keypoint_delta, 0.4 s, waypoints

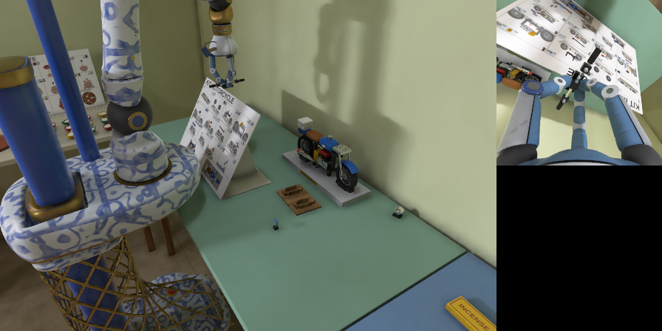R -83 357 1064, 0 100 0, -48 0 88, 7, tips 0 -22 146, 5 4 146, -6 4 146. Base. Camera 674, -2 54 84, 100 3 0

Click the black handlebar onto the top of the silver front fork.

R635519424503500494499501502t500516493i482488486m518489487 B500500500
